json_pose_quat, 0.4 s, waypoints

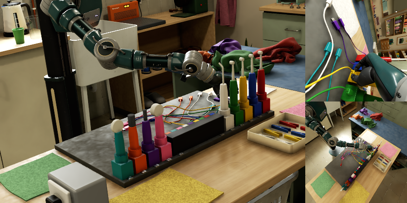R 775 -139 62, 47 -22 -85, 43 90 0, 2, tips 16 35 124, 16 58 125, 7 45 62, -10 43 56, -22 42 51. Base. Camera 1256 -1775 710, -42 84 -34, 91 41 -8
{"arm": {"position": [0.775, -0.139, 0.062], "rotation": [0.265, 0.213, 0.939, -0.058], "gripper": 0.002, "thumb": [0.016, 0.035, 0.124], "index": [0.016, 0.058, 0.125], "middle": [0.007, 0.045, 0.062], "ring": [-0.010, 0.043, 0.056], "little": [-0.022, 0.042, 0.051]}, "base": [0.000, 0.000, 0.000]}

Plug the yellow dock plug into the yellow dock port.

{"arm": {"position": [0.784, -0.146, 0.062], "rotation": [0.266, 0.214, 0.938, -0.060], "gripper": 0.001, "thumb": [0.016, 0.055, 0.116], "index": [0.020, 0.037, 0.116], "middle": [0.007, 0.045, 0.063]}}
